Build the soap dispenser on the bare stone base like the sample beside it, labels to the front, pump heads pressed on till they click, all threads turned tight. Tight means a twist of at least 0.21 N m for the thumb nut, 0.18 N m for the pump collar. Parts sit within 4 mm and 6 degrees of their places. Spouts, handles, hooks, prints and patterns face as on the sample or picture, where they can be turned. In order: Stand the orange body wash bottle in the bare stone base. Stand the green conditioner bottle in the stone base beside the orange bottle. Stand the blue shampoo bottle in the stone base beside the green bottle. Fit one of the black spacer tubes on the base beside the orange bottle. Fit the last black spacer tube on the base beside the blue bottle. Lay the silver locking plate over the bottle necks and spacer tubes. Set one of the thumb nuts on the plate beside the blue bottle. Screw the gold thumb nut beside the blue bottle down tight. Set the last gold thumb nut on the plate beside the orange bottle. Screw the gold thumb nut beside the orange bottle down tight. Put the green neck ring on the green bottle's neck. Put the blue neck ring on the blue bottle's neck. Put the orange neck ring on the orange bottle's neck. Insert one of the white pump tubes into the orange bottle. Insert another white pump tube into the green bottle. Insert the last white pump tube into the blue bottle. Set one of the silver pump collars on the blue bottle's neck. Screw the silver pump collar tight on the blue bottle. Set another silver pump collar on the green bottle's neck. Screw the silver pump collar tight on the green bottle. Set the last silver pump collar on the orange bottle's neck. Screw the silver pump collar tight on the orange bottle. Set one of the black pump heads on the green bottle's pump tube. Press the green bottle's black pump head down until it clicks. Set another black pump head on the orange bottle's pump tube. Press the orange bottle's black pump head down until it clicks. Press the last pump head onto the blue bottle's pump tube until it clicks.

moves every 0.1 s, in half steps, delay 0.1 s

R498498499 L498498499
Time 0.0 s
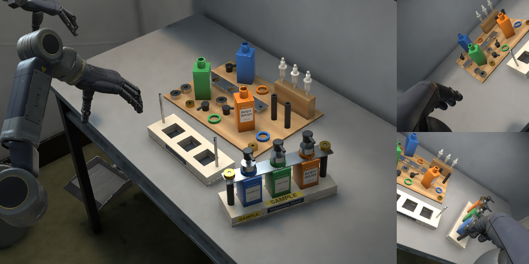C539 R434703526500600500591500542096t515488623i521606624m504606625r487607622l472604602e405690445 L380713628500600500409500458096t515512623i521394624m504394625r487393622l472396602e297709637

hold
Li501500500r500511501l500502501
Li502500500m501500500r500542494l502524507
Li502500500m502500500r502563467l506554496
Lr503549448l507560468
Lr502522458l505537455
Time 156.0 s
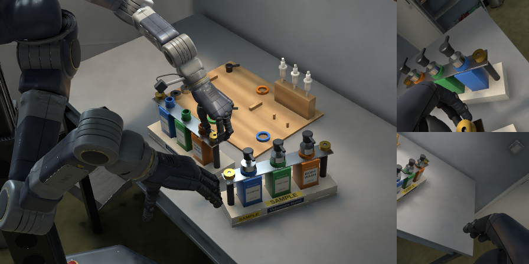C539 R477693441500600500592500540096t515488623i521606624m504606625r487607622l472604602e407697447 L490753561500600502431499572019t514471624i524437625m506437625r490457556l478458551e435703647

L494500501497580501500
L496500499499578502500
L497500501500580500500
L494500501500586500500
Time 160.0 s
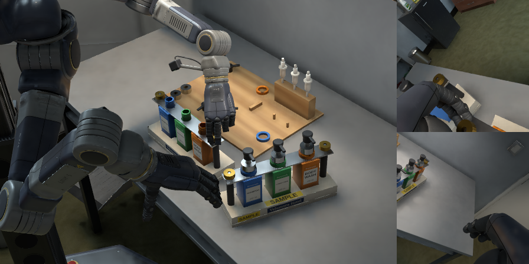C539 R477693441500600500592500540096t515488623i521606624m504606625r487607622l472604602e406697447 L490753561500600501514499599019t516471624i524437625m506436625r490459558l479459552e447693643

L496500499497604501500t499500500i499500500m500499500r500501501l500501501e563466417
L496498499498580499500t500501500i500498500m500498500r500501501
L496498499500536500500t500502500i500497500m500497500
L496498499500508500500t499503500i500496500m500496500
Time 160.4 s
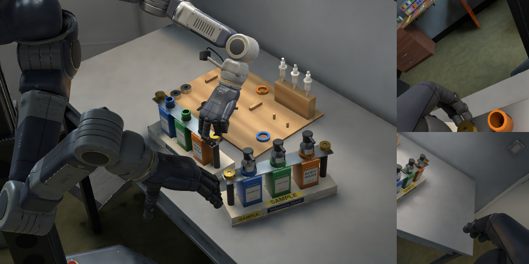C539 R478694441500600500592500540096t515488623i521606624m504606625r487607622l472604602e406697447 L490753560500600500564500577025t517475625i524435625m506434626r490460558l478460553e456688631

Lt499503500i500495500m500495500r500500502l501500502
Lt499503499i500496500l500500502
Lr500499504l500500504
L499500502500484500500t499500500r500500504
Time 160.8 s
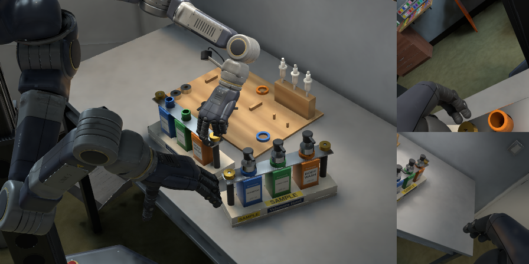C539 R477693441500600500592500540096t515488623i521606624m504606625r487607622l472604602e406697447 L490753560500600499564500577033t516478624i524430625m506430626r490460560l478460554e456688630

L499500504501442498500r500500504l500500503
L498500506501408498500e448528578
L497498505500400500500t500499500r500500502l500500502
L496498502500404500500
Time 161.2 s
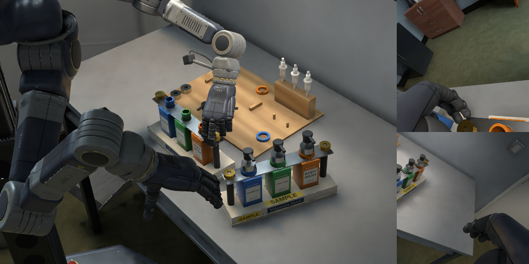C539 R477693441500600500592500540096t515488623i521606624m504606625r487607622l472604602e406697447 L490753561501600501521499598033t515478625i524430625m506429626r490460565l478460558e449692640

L496498499500408500500l501500501e444538534
L497498498500412500500
L498498499500414500500
L499500502498414499500e453554480
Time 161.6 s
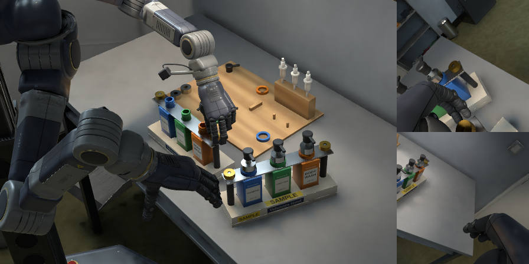C539 R477693441500600500592500540096t515488623i521606624m504606625r487607622l472604602e406698447 L490753561500600501454499589033t515477624i524430625m506429626r491460566l479460559e438699649

L499500502498412499500
L501498503501404498500
L501500503503396499500e480552423
L498502503502392501500
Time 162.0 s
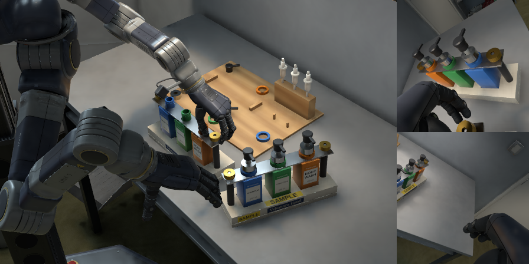C539 R477693441500600500592500540096t515488623i521606624m504606625r487607622l472604602e407697447 L490753560500600500408500539033t515477624i524430625m506429626r491460566l479460559e428712641

L498502503502390501500t500495500i500505500m500506500e524516412
L498502503503390499500
L498500503503402499500t500495500i500505500m500506500
L496500502502444501500t500495500i500505500
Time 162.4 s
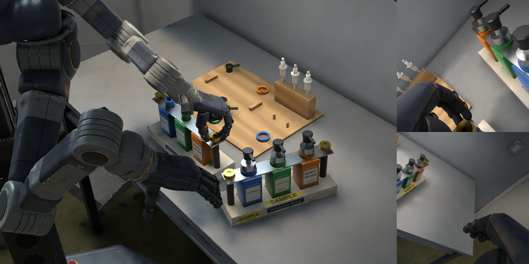C539 R477693441500600500592500540096t515488623i521606624m504606625r487607622l472604602e407697447 L490753560500600499409500460024t515473624i524434625m506433626r491460566l479460559e431717622

L496500502502494501500t500501500i500505500m500501499
L498500503502546501500t500498500i499501500m500503499e487502540
L496500502502586501500t501491498i499503499m500506498r500500499l500500499
L496500502500604500500t501483495i499506497m500509497r500500497l500500497e462504583
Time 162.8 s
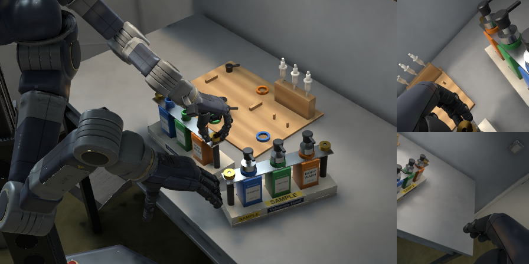C539 R477693441500600500592500540096t515488623i521606624m504606625r487607622l472604602e406697447 L490753560499600501403500477022t516473625i524436626m506435626r491460566l479460559e430717624

L496500502500608500500t501480494i499509497m499510497e474490587
L497500501500608500500m499510496r500500497l501500498
L497500501498606499500t500482494i498510497m499511496r500500497l501499498e519450579
L496500502497600501500l500500498
